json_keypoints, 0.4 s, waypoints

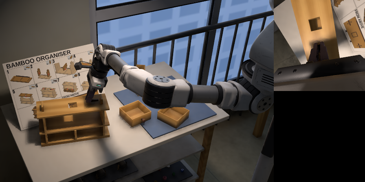R 839 203 180, 21 26 -94, 78 -63 0, 7. Base. Camera -19 1070 1081, 47 -67 -58, -80 -60 3
{"arm": {"points": [813.3, 171.8, 293.1, 828.7, 211.9, 180.2, 849.5, 195.0, 180.3]}, "base": [0.0, 0.0, 0.000]}

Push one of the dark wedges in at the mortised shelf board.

{"arm": {"points": [811.5, 169.1, 290.2, 829.4, 207.2, 177.3, 844.9, 194.6, 177.3]}, "base": [0.0, 0.2, 0.000]}
